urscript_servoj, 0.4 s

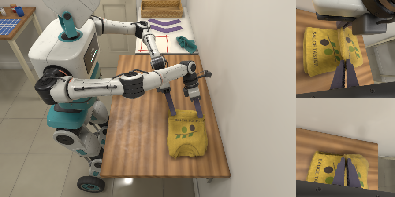R joints 97 1 -114 51 -97 77 49, 665 -109 120, 34 -31 -89, 0 -95 33, 7. L joints 78 20 -89 93 65 -47 86, 534 -105 117, 35 -58 -74, 0 -79 61, 6. Torso joints 359. Base. Camera 458 -787 956, -5 68 -74, 100 7 0
servoj([1.6959, 0.0149, -1.9982, 0.8881, -1.6895, 1.3374, 0.8622]) # right
rq_move(242) # right
servoj([1.3666, 0.3426, -1.5493, 1.6311, 1.1401, -0.8274, 1.5035]) # left
rq_move(243) # left
set_torso([0.359])
set_base([0.000, 0.000, 0.0000])

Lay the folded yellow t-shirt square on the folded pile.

servoj([1.6596, -0.0091, -1.9862, 0.8622, -1.6926, 1.2957, 0.8873]) # right
rq_move(241) # right
servoj([1.3416, 0.3903, -1.5591, 1.6471, 1.1439, -0.8141, 1.4691]) # left
rq_move(242) # left
set_base([0.000, 0.000, 0.0001])
